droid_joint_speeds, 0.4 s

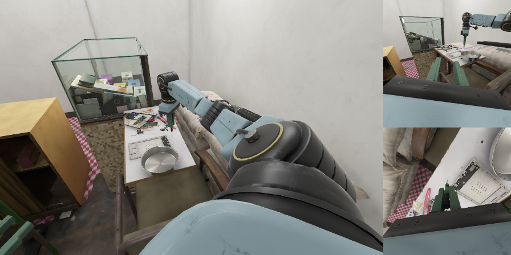R joints 43 56 -14 55 -130 101 154, 437 -633 800, 1 0 -100, -7 100 0, 12. L joints 17 2 -21 99 -99 56 104, 458 -69 873, 27 -96 0, -93 -26 -26, 30. Torso joints 185. Camera 59 -80 1235, 36 -74 -57, -90 -44 0

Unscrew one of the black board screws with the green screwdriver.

[-0.05, -0.25, 0.56, 0.00, -0.55, 0.20, -0.23, 1.00, 0.00, 0.00, 0.00, 0.00, 0.00, 0.00, -0.01, 0.72, 0.002]
